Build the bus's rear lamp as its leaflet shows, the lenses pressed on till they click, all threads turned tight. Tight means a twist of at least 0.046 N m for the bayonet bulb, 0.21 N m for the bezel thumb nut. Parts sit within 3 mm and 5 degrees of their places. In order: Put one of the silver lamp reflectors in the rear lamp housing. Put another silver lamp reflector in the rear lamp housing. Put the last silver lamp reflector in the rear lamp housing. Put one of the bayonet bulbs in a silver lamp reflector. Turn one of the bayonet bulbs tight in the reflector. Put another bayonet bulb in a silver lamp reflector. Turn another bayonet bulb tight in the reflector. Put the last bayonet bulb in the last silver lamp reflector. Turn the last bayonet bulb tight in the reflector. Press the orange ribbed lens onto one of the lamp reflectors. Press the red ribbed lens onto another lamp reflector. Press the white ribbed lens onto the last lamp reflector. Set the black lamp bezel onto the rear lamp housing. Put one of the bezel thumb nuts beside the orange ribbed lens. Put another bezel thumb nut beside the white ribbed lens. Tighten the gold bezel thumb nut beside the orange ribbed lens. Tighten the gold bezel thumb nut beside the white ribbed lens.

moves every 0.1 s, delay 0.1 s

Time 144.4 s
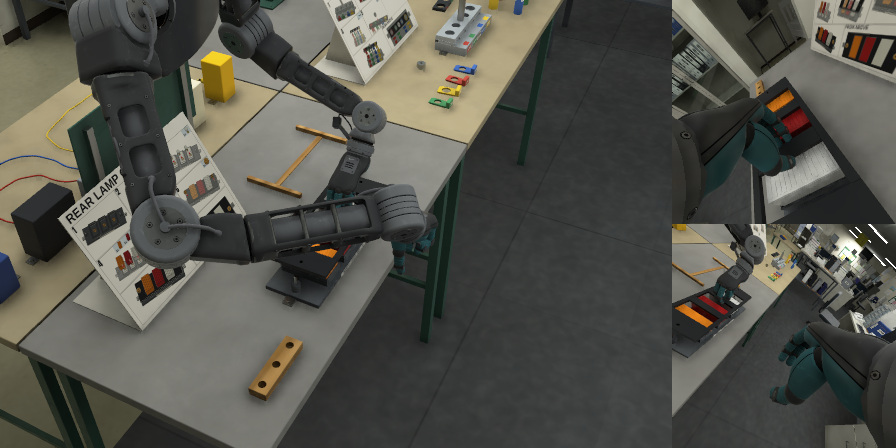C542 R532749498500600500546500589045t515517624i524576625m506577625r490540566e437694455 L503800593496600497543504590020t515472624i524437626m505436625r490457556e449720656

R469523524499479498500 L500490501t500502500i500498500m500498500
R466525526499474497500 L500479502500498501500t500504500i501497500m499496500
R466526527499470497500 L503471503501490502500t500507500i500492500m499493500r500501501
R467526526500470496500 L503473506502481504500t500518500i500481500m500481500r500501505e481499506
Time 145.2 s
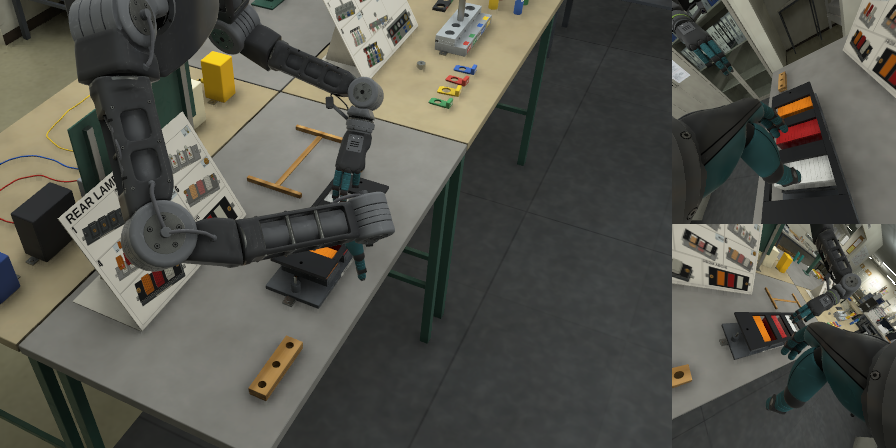C542 R508768517510600502474501597072t515503624i524590625m506590625r490540566e434699459 L506788599489599498508503600071t515496624i524410625m506410625r490460563e439719660

R471522521502470497500 L511504521501472507500m501500500r500500502
R470522522502470497500 L511503521501472507500r500500501
R470523523502470497500 L511503521500473507500r500500501e484500493
R469524524502470497500 L511503521499472506500
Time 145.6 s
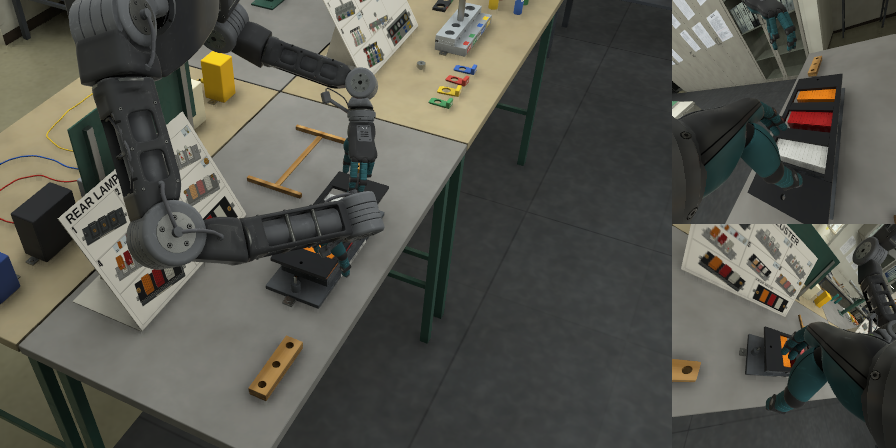C542 R495777526512599509436500577072t515503624i524590625m506590625r490540566e436702463 L511789607480598492468501595073t515497624i524409625m506409625r490460565e433718659

R467526524503471498500 L510504521498472506500
R467526525503473498500 L509504522498472506500e487498500
R471522522502478498500 L511503523497473506500e490497505
R478516517502485499500 L511503524497473506500e490497504
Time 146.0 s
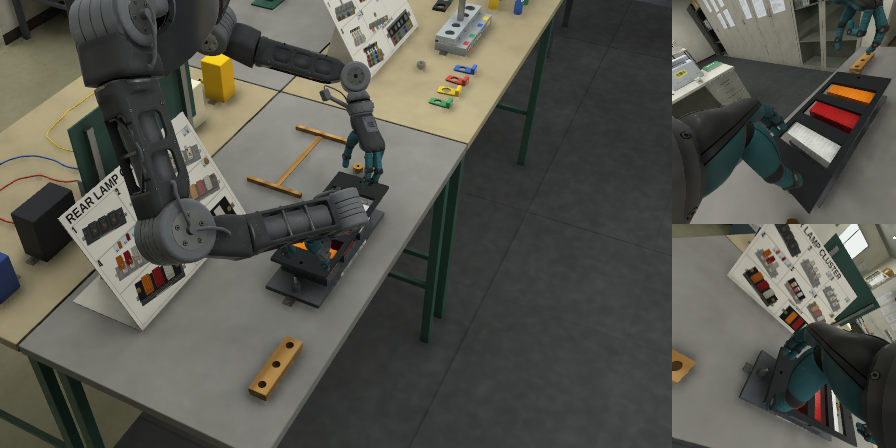C542 R482788536510598517411501546072t515503624i524590625m506590625r490540566e438706469 L515790616477595481434499575073t515497624i524409625m507409625r490460566e427718658

R487509509501492500500 L512504524496473505500e491496506
R495504504 L511504524496474504500e492496505
L510503522497479503500
R500500500500500500500 L508503518497485502500
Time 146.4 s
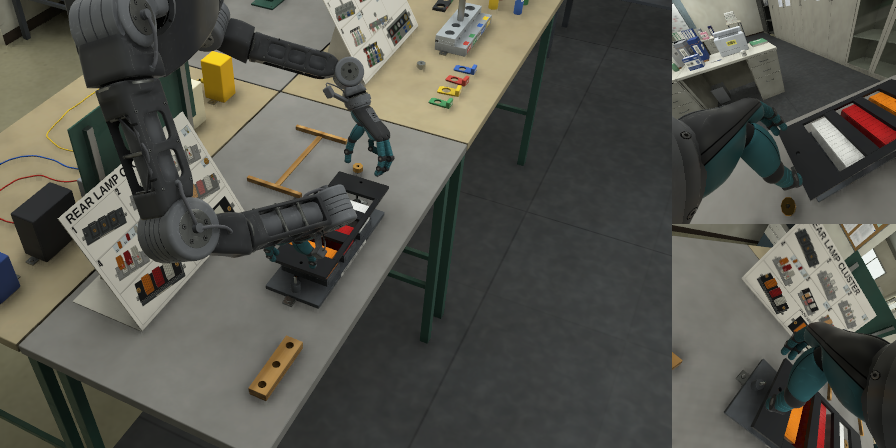C542 R477791540508598519407501536072t515503624i524590625m506590625r490540566e438707471 L520791625480592467411498546073t515497624i524409625m507409625r490460566e424716659

R500500499 L505502510498492501500
L502501504500496500500
hold
L500500500500500500500
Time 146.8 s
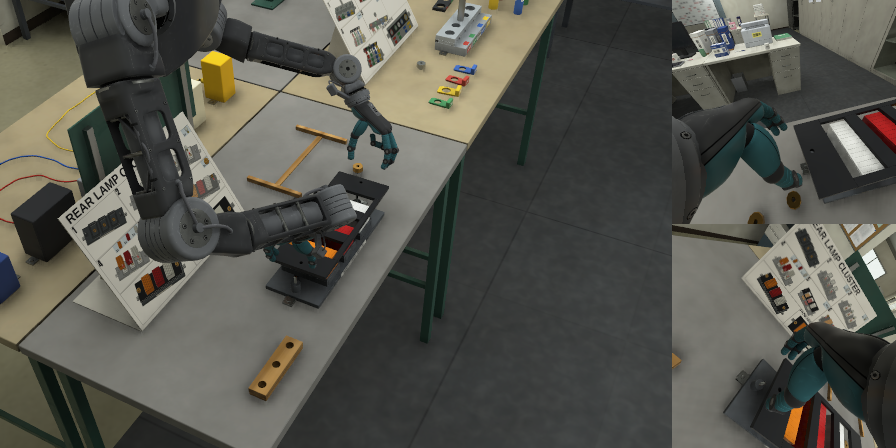C542 R477791539508598519407501536072t515503624i524590625m506590625r490540566e438707471 L522792629483591463407497536073t515497624i524409625m507409625r490460566e424717658

hold
L500500501
hold
hold
hold
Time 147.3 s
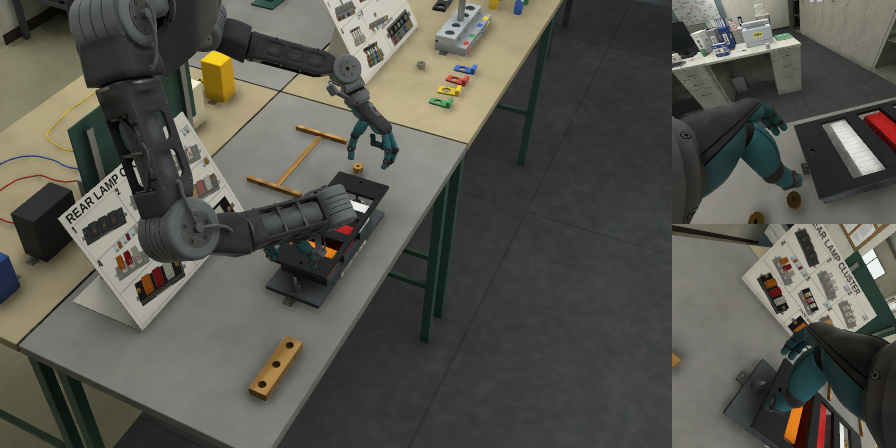C542 R477791539508598519407501536072t515503624i524590625m506590625r490540566e438707471 L521792629483591463407497536073t515497624i524409625m507409625r490460566e424717659

hold
R499510499 L498509495
R499520497500499500500 L497518491501499501500e504501500
R499525498 L497522491e507500505
R501522500 L498520495e507500505
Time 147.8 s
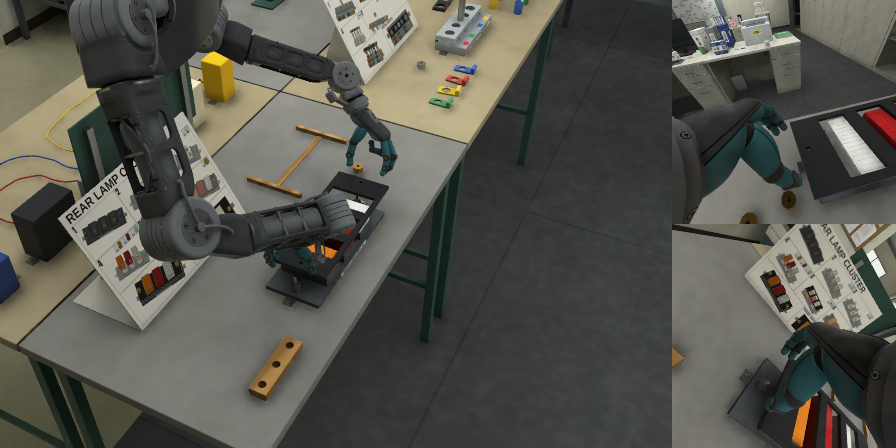C542 R477798538508598519406501535072t515503624i524590625m506590625r490540566e439709474 L520798626482591463407496536073t515497624i524409625m507409625r490460566e425717659

R502516505500500499500 L498515496e505502499
R502510505 L497509494
R503504506 L497504494
R503501505 L497501495
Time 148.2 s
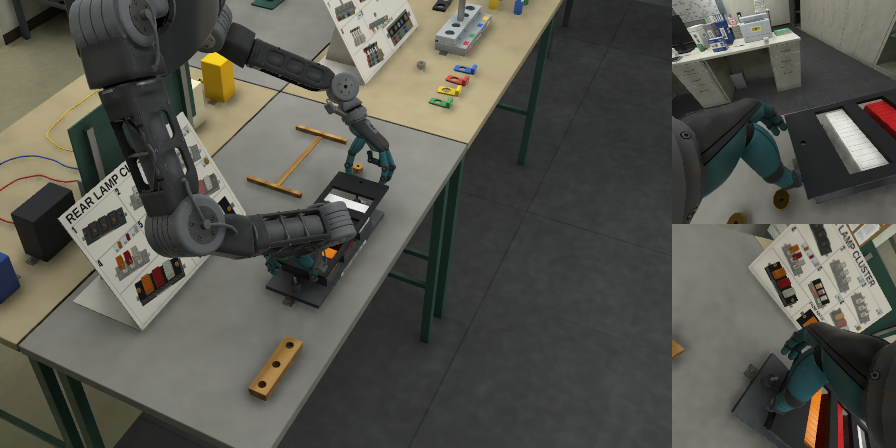C542 R478803540509598519407501535072t516503624i524590625m506590625r490540566e440710477 L520802625483591463407496535073t515497624i524409625m507409625r490460566e426717658

R502500504 L497501495
Li500500501
Rt496499500 Lt502500500i501500501
Rm499500500
R501499502t495499500 L498500497t503500500
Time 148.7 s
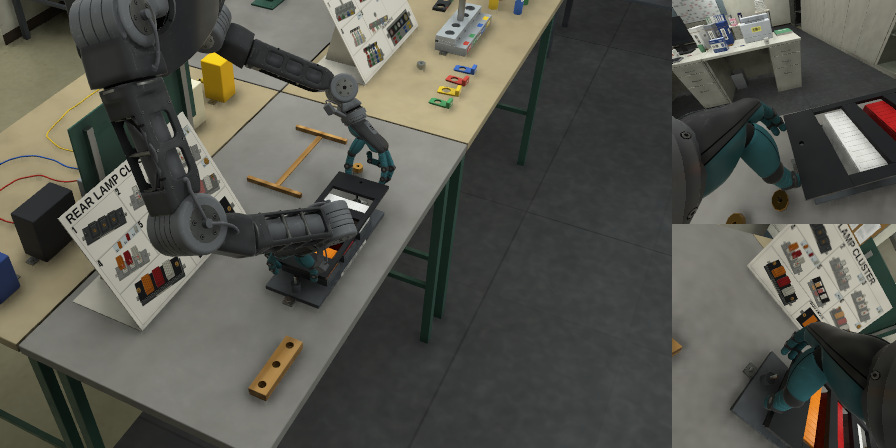C542 R478803541509598519407502536072t518503624i524590625m507591625r490540566e440710478 L520802624483592464406497535073t513497624i523409626m507409625r490460566e426717658

R501496502t494499500 L498497497i502500500
R501493502m498500500 L498495497t504500500
Rt493498500 L498495497t504500501
R502496503 Li503500500
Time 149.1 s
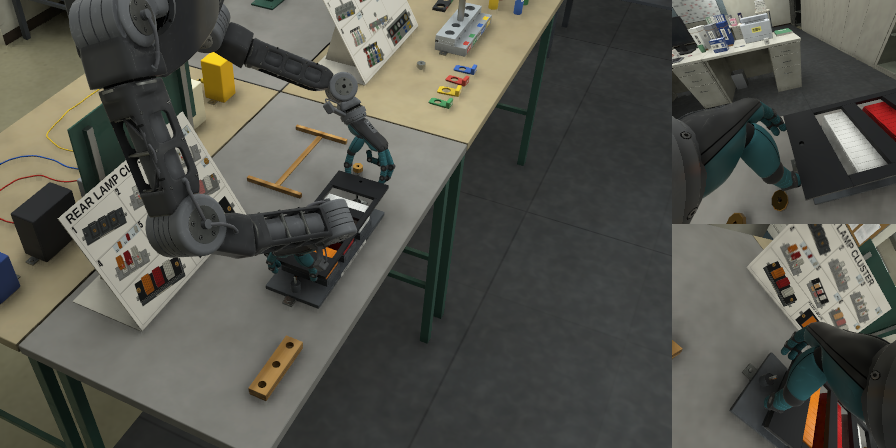C542 R478801541509598519407502536072t518503625i524590625m507591625r490540566e440710477 L519800624483592464406496535072t513497624i522409626m507409625r490460566e425717658

Rt492498500 Lt505501501
Rt492498499
Lt504501500i502500500
Rt496499500i500499501m499499500 Lt502496500i501502500m500503500r500500499
Rt498505500i500496501m500496500r500500498 Lt502491500i501504500m500505500r500500497
Rt498506500r500500497 Lt502490500i501505500m500505500
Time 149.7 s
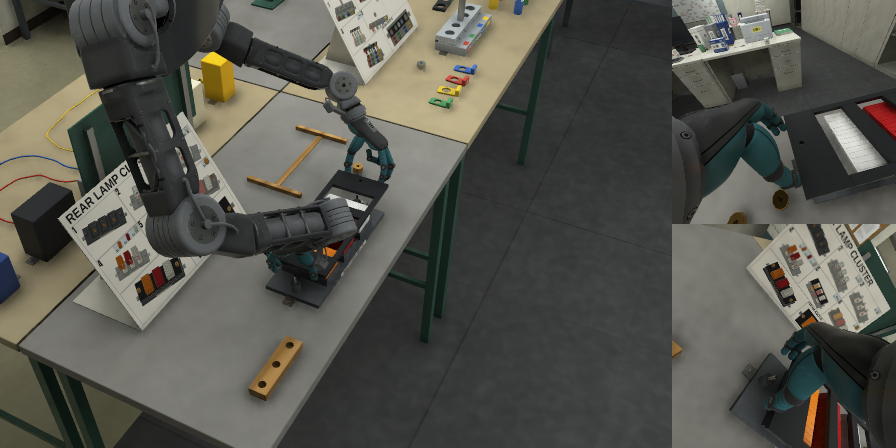C542 R478801541509598518407502536072t517503625i524590625m507590625r490540566e440710477 L519800624483592464406496535071t513496625i522409625m507411625r490460566e425717658

Rt498508500i500496500m499495500 Lt502494500i501504500m500501500r500500497
R499498499t497507500r500500497 L497499494t502499500i501502500m500498500r500500497
R497498496t497503500i500500499m499497500r500500497 L496499491t502502500
R495499494t497500500i500502500m499498500 L494499488t502503500i501500500m500498500r500499498
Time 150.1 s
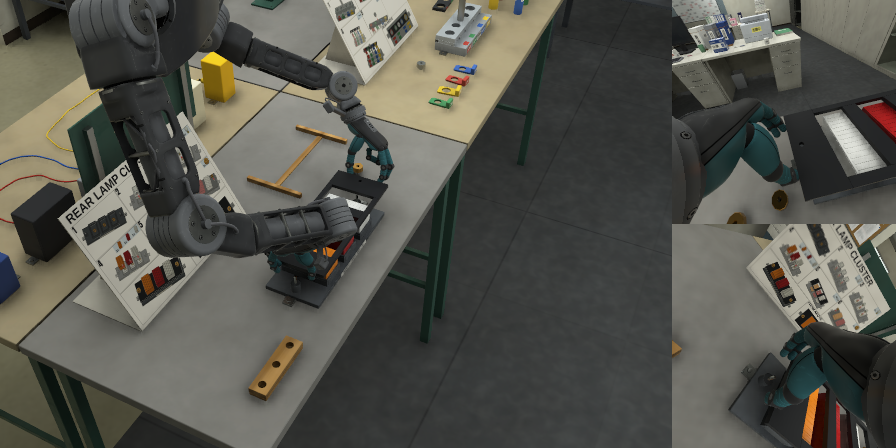C542 R478801540509598519406502535062t518510625i524585626m507589626r490540562e439710476 L519800623483592464406496535064t513491625i522411625m507413625r490460561e424717658

R496499495t497498499i500503500m499500499r500501498 L494499489t502503500m500498500r500499500
R498499497t497497499 Lt502503500r500499501
Rt496496499i500502500r500501500 L497500495t503503500r500500502
Rm499501500r500500502 L499500497499501500500i502499500r500501502
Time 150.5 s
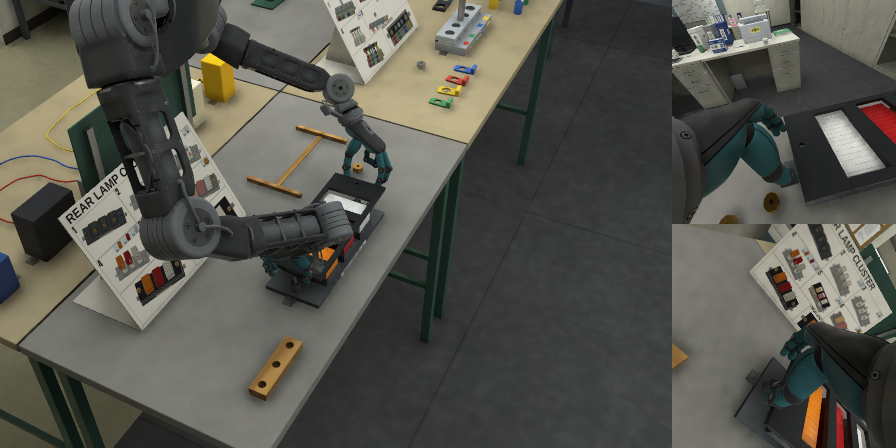C542 R476801538509598519406502535065t518509625i524588626m507589625r490541559e438709474 L517800621483592464406496535067t512493624i522411625m507411625r490459561e423717657

Rt497496500r500500503 Lt503503500r500501502
hold
Ri500501500r500500502 Lt502503500r500500501
Rr500499502 Lr500500501
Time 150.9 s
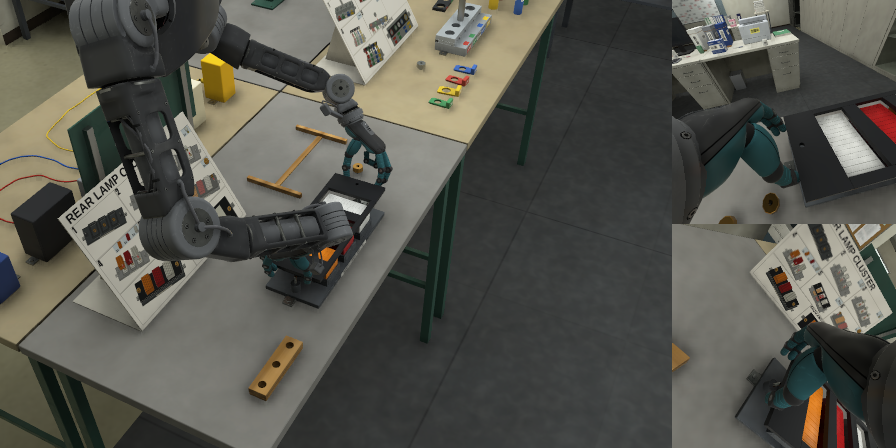C542 R476801538509598519406502535067t518508625i524590626m507589625r490541563e438709474 L517800621483591463407497536068t513493624i522411625m507410625r490460564e423717657

Rt497496500 Lm500499500
L498500497r500500501
R500501502500501500500r500500501 L498503496500501501500
R498504501501501501500 L498506495
R498505502501501501500 L498507495
R500505502 L498507497499501501500e504500504
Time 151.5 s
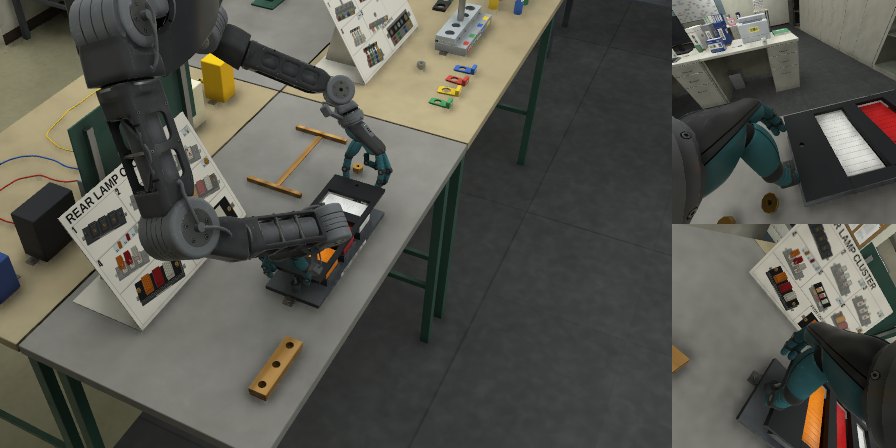C542 R475802537508598519407501536068t518507625i524590626m507589625r490540565e437709474 L517801620482591464407496536068t513494624i522411625m507410625r490460565e424717657

R501503503 Le504499506
R501502503 L498503498
R501500502
hold
